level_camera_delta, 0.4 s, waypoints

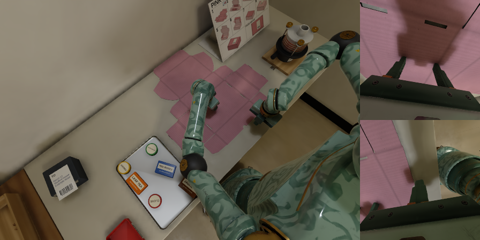R 323 776 311, 0 100 0, 68 0 -73, 0. L 121 809 428, 25 94 24, -67 0 74, 70. Base. Camera 827, -3 92 39, 100 3 0

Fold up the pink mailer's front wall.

R500501501500500500501 L481507482500500500500 B500500500
